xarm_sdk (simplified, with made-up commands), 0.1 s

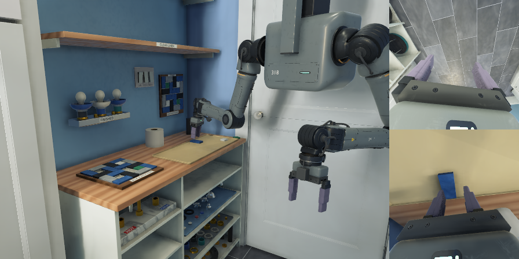R 7 -733 52, 6 -13 -99, 91 41 0, 45. L 267 218 55, 9 5 -100, 2 100 5, 94. Base. Camera 1032 674 465, -57 -79 -21, -81 59 0
right.set_servo_cartesian([6.7, -733.4, 52.3, 179.9, 8.5, 114.4])
right.set_gripper_position(406)
left.set_servo_cartesian([267.1, 218.2, 55.3, 177.2, 5.0, 178.6])
left.set_gripper_position(850)
base.move(0.0, 0.0, 0.0)

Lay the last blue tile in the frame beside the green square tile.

right.set_servo_cartesian([-6.1, -739.6, 49.9, 180.0, 8.4, 110.7])
left.set_servo_cartesian([267.5, 218.4, 55.4, 177.2, 5.0, 178.6])
